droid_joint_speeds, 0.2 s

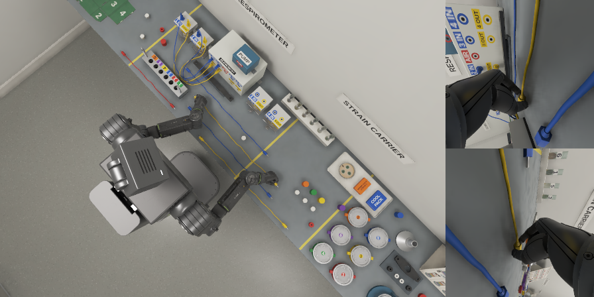R joints -9 13 -6 89 -46 -51 17, 429 -377 10, 0 -75 -67, 100 -1 1, 2, tips 12 31 103, 13 54 106, 5 37 60, -8 34 53, -18 33 48. L joints -4 10 -24 88 -51 -65 25, 439 262 10, 3 74 -67, -100 3 -1, 2, tips 12 -30 104, 13 -52 107, 6 -37 59, -8 -34 52, -17 -33 47. Torso joints 859. Base. Camera 219 -192 1428, 9 10 -99, 73 -68 0

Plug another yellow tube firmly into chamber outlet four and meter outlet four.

[0.00, 0.00, 0.00, 0.01, 0.00, -0.01, -0.01, 1.00, 0.000, 0.000, 0.000, 0.000, 0.000, 0.000, 0.000, 0.001, -0.009, 0.000, 0.000, -0.007, 0.002, 0.005, -0.006, 0.00, 0.00, 0.00, 0.00, 0.00, 0.00, 0.00, 1.00, 0.000, 0.000, 0.000, 0.000, 0.000, 0.000, 0.000, 0.000, -0.008, 0.000, 0.000, -0.006, 0.000, 0.000, 0.000, 0.000, 0.000, 0.000, 0.00]
